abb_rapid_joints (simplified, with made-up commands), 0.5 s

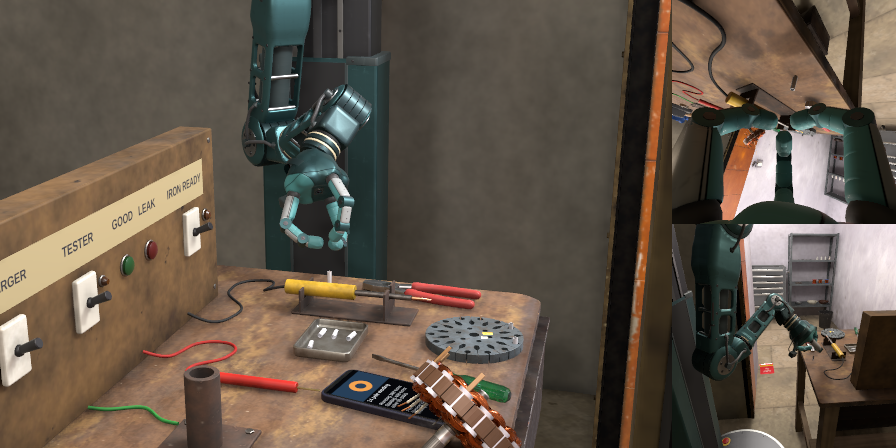R joints -50 -20 137 -48 -95 -63, 348 148 60, 56 36 -74, -43 89 11, 16, tips 0 -17 136, 14 8 136, -14 8 136. Torso joints 608. Camera 1636 536 494, -92 -27 -28, -28 96 0
MoveAbsJ [-50.0,-19.5,137.1,-47.6,-95.4,-62.7], v10, fine, tool0;
g_MoveTo 16.2;
Set_thumb [0.0,-16.8,136.4];
Set_index [14.4,8.3,136.4];
Set_middle [-13.7,7.9,136.0];
Set_torso [607.7];

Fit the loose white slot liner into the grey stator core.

MoveAbsJ [-41.3,-7.0,134.6,-38.2,-99.6,-114.5], v100, fine, tool0;
g_MoveTo 16.1;
Set_thumb [0.0,-16.7,136.4];
Set_index [13.9,8.6,136.2];
Set_middle [-13.5,7.8,135.9];
